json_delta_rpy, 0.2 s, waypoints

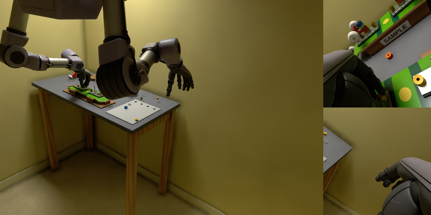R 306 -329 1006, 0 0 -100, 100 0 0, 96, tips 15 -12 123, 26 105 124, 5 106 125, -16 106 122, -40 102 103. L 316 326 847, -3 12 -99, -98 -19 1, 6, tips 16 -36 124, 21 -58 125, 5 -55 125, -11 -40 65, -27 -38 58. Base. Camera -499 -775 1348, 76 48 -43, 57 -82 8

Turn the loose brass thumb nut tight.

{"right": {"position": {"x": 0.4, "y": 0.0, "z": 0.1}, "rotation": {"roll": -0.1, "pitch": -0.1, "yaw": 0.0}}, "left": {"position": {"x": -0.1, "y": 0.7, "z": 1.1}, "rotation": {"roll": -0.3, "pitch": -0.5, "yaw": -31.9}, "grip": 0.00, "thumb": {"thumb_x": 0.3, "thumb_y": -15.6, "thumb_z": -5.6}, "index": {"index_x": -0.6, "index_y": 6.9, "index_z": -2.5}, "middle": {"middle_x": 0.0, "middle_y": 4.8, "middle_z": -2.4}, "ring": {"ring_x": 0.0, "ring_y": 0.2, "ring_z": -3.0}, "little": {"little_x": 0.0, "little_y": 0.0, "little_z": -2.4}}, "base": {"forward": 0.0, "left": -0.1, "turn_left": 0.0}}
